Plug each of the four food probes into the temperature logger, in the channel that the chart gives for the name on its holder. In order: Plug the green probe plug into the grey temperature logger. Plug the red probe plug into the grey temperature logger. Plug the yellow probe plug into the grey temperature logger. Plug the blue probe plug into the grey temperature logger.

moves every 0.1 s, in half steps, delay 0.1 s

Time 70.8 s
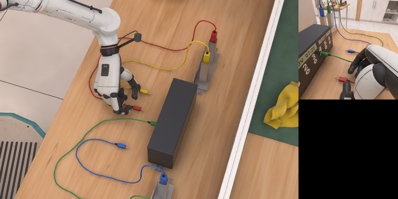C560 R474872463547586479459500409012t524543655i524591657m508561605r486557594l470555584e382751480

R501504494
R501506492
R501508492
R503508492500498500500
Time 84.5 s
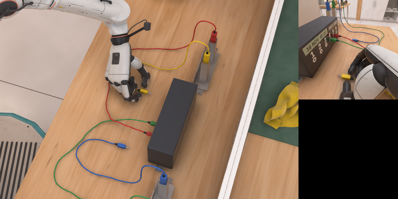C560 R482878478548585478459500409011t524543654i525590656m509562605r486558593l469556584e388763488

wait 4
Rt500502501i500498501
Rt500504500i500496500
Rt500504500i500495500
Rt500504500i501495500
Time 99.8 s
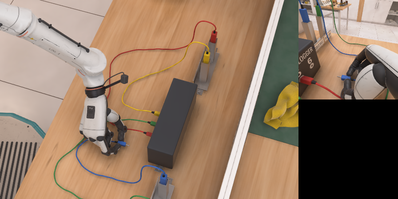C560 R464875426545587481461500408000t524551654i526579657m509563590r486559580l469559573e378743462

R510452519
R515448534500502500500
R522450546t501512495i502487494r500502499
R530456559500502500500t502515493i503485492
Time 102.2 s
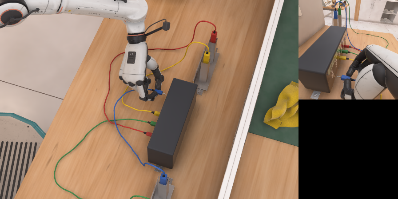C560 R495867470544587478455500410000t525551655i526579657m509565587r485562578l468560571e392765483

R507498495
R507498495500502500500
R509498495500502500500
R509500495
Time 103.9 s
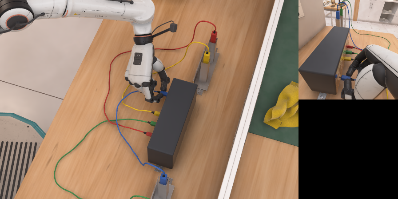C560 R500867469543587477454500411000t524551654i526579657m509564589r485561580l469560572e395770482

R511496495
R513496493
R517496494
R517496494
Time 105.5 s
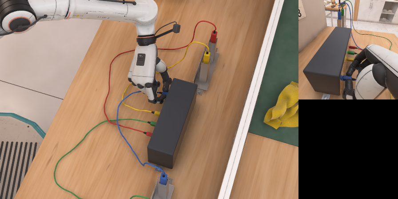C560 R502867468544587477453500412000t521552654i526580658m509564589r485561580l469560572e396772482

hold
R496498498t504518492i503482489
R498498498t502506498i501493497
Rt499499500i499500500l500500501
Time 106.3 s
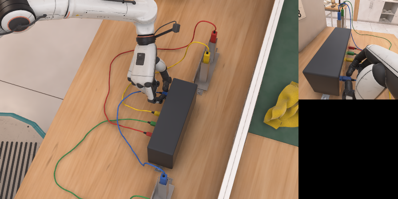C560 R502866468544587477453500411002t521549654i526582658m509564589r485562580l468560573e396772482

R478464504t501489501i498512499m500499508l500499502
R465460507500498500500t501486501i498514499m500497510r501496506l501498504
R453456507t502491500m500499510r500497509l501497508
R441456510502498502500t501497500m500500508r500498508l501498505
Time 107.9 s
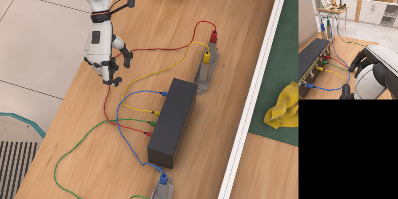C560 R468844475543588481459500409022t523536655i524598657m509561605r486557593l470555585e369739479

hold
hold
hold
hold
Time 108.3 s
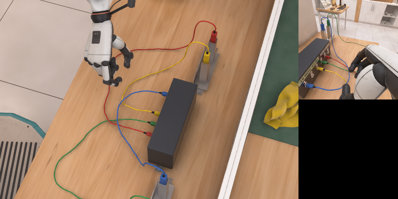C560 R468844475543588481459500409022t523536655i524598657m509561605r486557593l470555585e369739479

hold
hold
hold
hold
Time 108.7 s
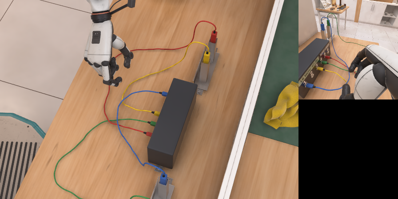C560 R468844475543588481459500409022t523536655i524598657m509561605r486557593l470555585e369740479

done
